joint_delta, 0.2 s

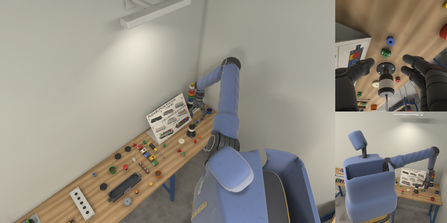R joints 19 103 -82 83 -33 36 -86, 207 -922 901, -2 32 -95, -97 22 10, 64, tips 0 -51 177, 15 36 178, -15 35 178. Torso joints 894. Base. Camera 220 346 2386, 14 -65 -75, -98 -19 -1

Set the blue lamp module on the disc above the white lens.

R495487493474511504496483t500512500i500492500m500495500 B500500500
